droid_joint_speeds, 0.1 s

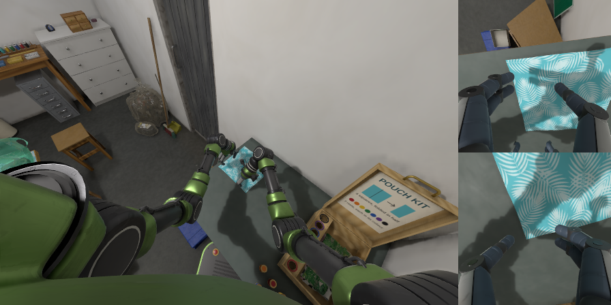R joints -20 18 75 38 -108 74, 502 0 68, 0 0 -100, 69 -73 0, 65, tips 0 -42 145, 12 41 147, -12 40 146. L joints -4 19 75 29 -66 132, 628 136 70, -1 0 -100, 68 -73 -1, 65, tips 0 41 146, 12 -40 147, -12 -41 147. Torso joints 711. Base. Camera 105 16 906, 56 12 -82, 22 -98 0

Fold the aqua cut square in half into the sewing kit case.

[0.21, 0.42, -0.78, -0.32, -0.05, -0.78, 0.48, 0.000, 0.000, 0.000, 0.000, 0.000, 0.000, 0.000, 0.000, 0.000, -0.14, 0.32, -0.61, -0.22, 0.49, 0.43, 0.48, 0.000, 0.000, 0.000, 0.000, 0.000, 0.000, 0.000, 0.000, 0.000, 0.000, 0.000, 0.000, 0.00]
